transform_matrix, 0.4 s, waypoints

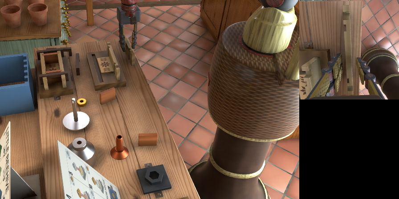R 553 -227 60, 0 0 -100, -91 -41 0, 34. Base. Camera 362 1116 941, 4 -75 -66, -99 -10 5
matrix: 0.412 -0.911 0.003 0.553 -0.911 -0.412 0.003 -0.227 -0.002 -0.004 -1.000 0.060; gripper: 0.034
base: 0.000 0.000 0.000

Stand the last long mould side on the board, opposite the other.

matrix: 0.412 -0.911 0.002 0.553 -0.911 -0.412 0.003 -0.227 -0.002 -0.003 -1.000 0.060; gripper: 0.000
